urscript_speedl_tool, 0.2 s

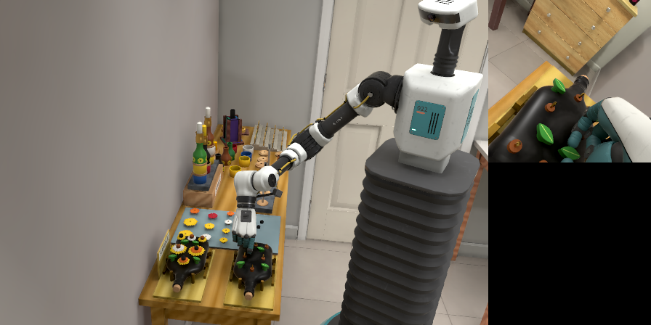R 49 915 1200, 0 100 0, -3 0 -100, 6, tips 18 32 106, 18 60 108, 7 45 63, -10 42 56, -22 42 51. Base. Camera 977, 2 45 89, 100 -4 0

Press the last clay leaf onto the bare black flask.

speedl(in_tool([0.000, 0.000, 0.000, 0.00, 0.00, 0.00]), a=5)
rq_move(231)
set_thumb([0.000, 0.000, 0.000])
set_index([0.000, 0.000, 0.000])
set_middle([0.000, 0.000, 0.000])
set_ring([0.000, 0.000, 0.000])
set_little([0.000, 0.000, 0.000])
set_base([0.000, 0.000, 0.00])
